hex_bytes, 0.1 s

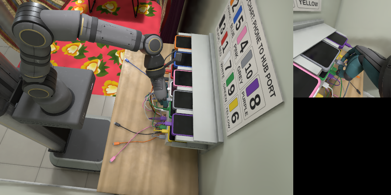R 101 599 300, 38 92 -2, -11 3 -99, 3, tips 13 27 90, 15 48 92, 6 38 54. Base. Camera 832, 4 89 46, 100 -4 0

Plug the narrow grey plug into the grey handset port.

800800800800800800FFF800800800800800800800800800800800800
